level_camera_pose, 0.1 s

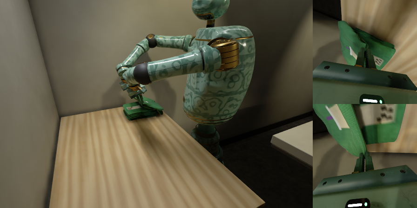R -174 427 1162, 22 92 33, -85 35 -39, 5. L -99 428 1016, 23 91 34, -85 35 -39, 6. Base. Camera 560, 0 40 92, 100 0 0
R456607540522592533415535461005 L475607504523591534415535461006 B500500500

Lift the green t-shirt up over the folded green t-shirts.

R454610539523591534415536461000 L473610503524591534415536462006
